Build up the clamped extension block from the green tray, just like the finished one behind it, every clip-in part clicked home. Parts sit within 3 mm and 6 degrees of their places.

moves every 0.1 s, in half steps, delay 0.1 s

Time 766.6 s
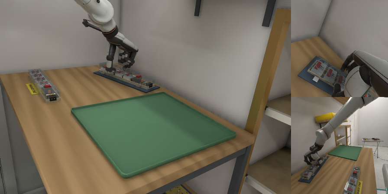C522 R475581520499600499566501575027t523535656i523601657m509564589r486561580l469560572e397466425

R500514493500502500500
R501514494
R500512493
R500516493
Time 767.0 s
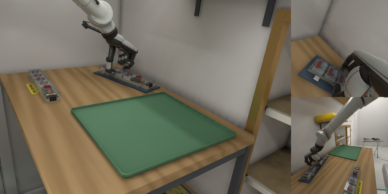C522 R475582520499600499566501575027t524535656i524601657m509564589r486561580l469560572e398466426

R500518493
R499524490
R499528490
R499530490t500514498i502484496
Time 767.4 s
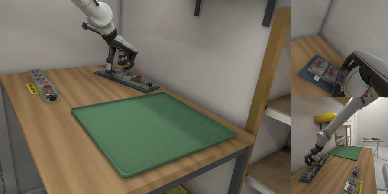C522 R475583520500600500566500575027t524534655i524600656m509564589r486561580l469560572e398466426

R497532489
hold
hold
R497512489t500507499i501492498
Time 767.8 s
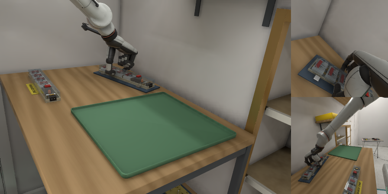C522 R475584520500600501566499575027t524534655i524600656m509564589r486561580l469560572e398467426

R497496489t501500500i500499500
R499494490t500499500i499500500
Rt499498500i499500502
R500492493t498497502i499500504
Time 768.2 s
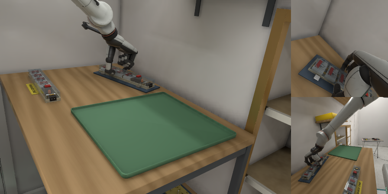C522 R475583519499600499567501575030t524533656i523604657m509564589r486561580l469560572e398466426

R500488493t499497503i500500504
R499484495i500499503
R500478496
R499472497i500496500
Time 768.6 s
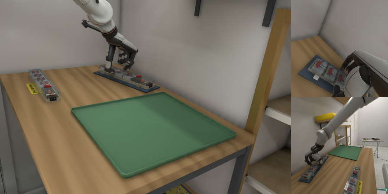C522 R475580519499600499567501574034t523530659i523606662m509564589r486561580l469560572e397465425

R499472497
R498482499
Rt500499501i500500499m500498506r500498506l500499502
Ri500501499m500499508r500498505l501497507
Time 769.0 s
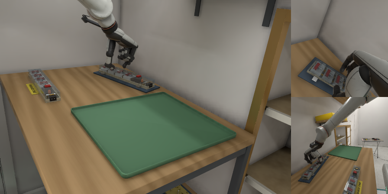C522 R475576519499600499567501574032t523530659i523602662m509564590r486560580l469560572e396465424

Rm500500508r500496506l501498505
Rm500500508r500499507l501498507
Rm499499507l501499506
R498496492t499500500m499499506r500501505l501499505
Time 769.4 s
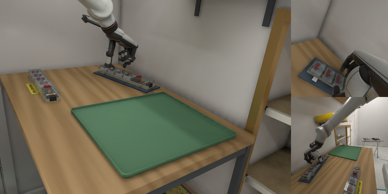C522 R475576519499600499567501574032t523529660i523603661m509562602r486557590l469556581e396465424

R495494481r500500503
R490486462l500500502
R482478439r500500501
R474470413l500500501
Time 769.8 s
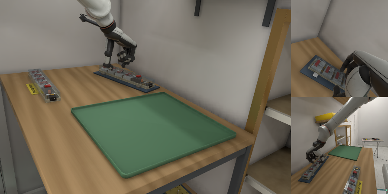C522 R473574511499600500567501574032t522529660i523603661m508562605r486557593l470556585e392461418

R467464393
R466460383
R464460379
R464460379499500502500
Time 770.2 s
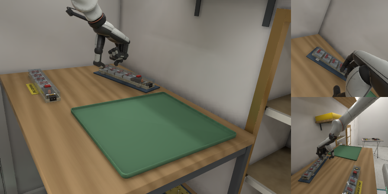C522 R466567491500600501567499574032t522529660i523603661m508562605r486557593l469556585e381456405

R464462382
R468464389
R472470405496498502500
R477478429
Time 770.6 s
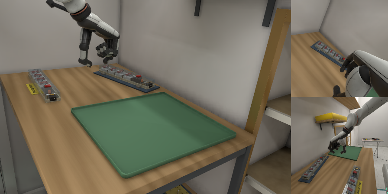C522 R459559466501600502567498574032t522529660i523603661m508562605r486557593l469556585e362454389

R486486453
R493492475496500502500
R499496490
hold
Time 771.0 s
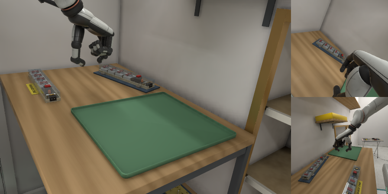C522 R456557458500600501567499574032t522529660i523603661m508562605r486557593l469556585e353456385

hold
hold
hold
hold
R500502500
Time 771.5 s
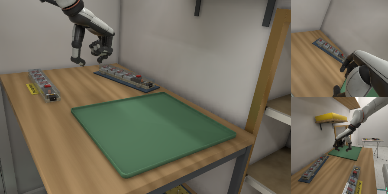C522 R456557457500600500567500574032t522529660i523603661m508562605r486557593l469556585e353455385

hold
hold
hold
hold
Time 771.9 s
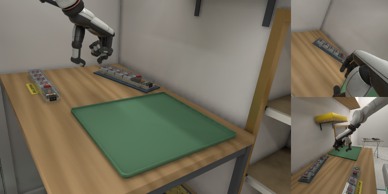C522 R456557458500600500567500574032t522529660i523603661m508562605r486557593l469556585e353455386

hold
hold
hold
hold
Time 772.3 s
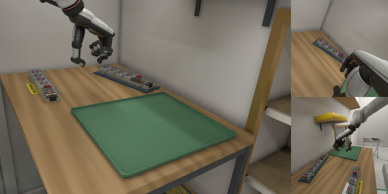C522 R456557458500600500567500574032t522529660i523603661m508562605r486557593l469556585e353455386

hold
hold
hold
hold
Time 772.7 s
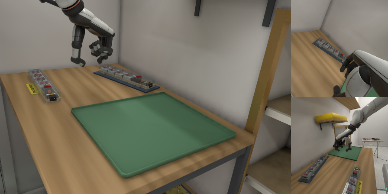C522 R456557458500600500567500574032t522529660i523603661m508562605r486557593l469556585e353455386

done
